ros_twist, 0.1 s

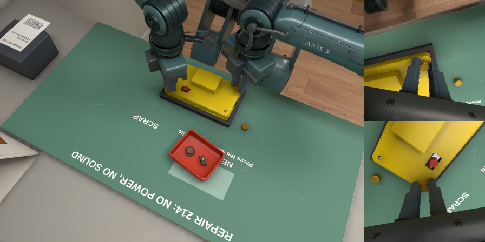R 406 -78 59, 0 0 -100, 68 73 0, 14. L 333 71 59, 0 0 -100, 47 88 0, 15. Base. Camera 756 134 617, -43 -22 -88, -46 89 0

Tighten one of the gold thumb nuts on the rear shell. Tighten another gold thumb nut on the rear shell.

right_twist: {linear: {x: 0.000, y: 0.000, z: 0.000}, angular: {x: -0.03, y: 0.01, z: -1.79}}
right_gripper: {position: 0.024}
left_twist: {linear: {x: -0.002, y: -0.005, z: -0.001}, angular: {x: 0.02, y: 0.00, z: -1.81}}
left_gripper: {position: 0.000}
cmd_vel: {linear: {x: 0.000, y: 0.000}, angular: {z: 0.00}}
